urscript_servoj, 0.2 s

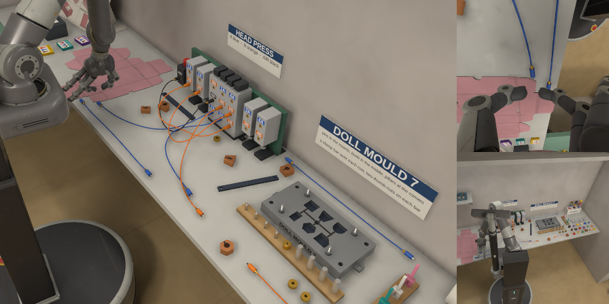R joints -20 42 20 126 -7 13 -148, 356 316 82, -9 20 -98, -99 -8 8, 19, tips 0 -22 158, 30 125 157, 0 20 160, -30 125 157. Torso joints 867. Base. Camera -28 -1224 1107, 42 62 -66, 86 -51 6
servoj([-0.3576, 0.7362, 0.3505, 2.1952, -0.1304, 0.2315, -2.5814])
rq_move(223)
set_thumb([0.000, -0.022, 0.158])
set_index([0.030, 0.125, 0.157])
set_middle([0.000, 0.020, 0.160])
set_ring([-0.030, 0.125, 0.157])
set_torso([0.867])
set_base([0.000, 0.000, 0.0000])

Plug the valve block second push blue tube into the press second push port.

servoj([-0.3368, 0.8070, 0.3589, 2.1646, -0.2043, 0.2358, -2.6591])
rq_move(229)
set_thumb([0.000, -0.020, 0.157])
set_index([0.030, 0.124, 0.158])
set_middle([0.000, 0.016, 0.158])
set_ring([-0.030, 0.124, 0.158])
set_base([0.000, 0.000, 0.0001])
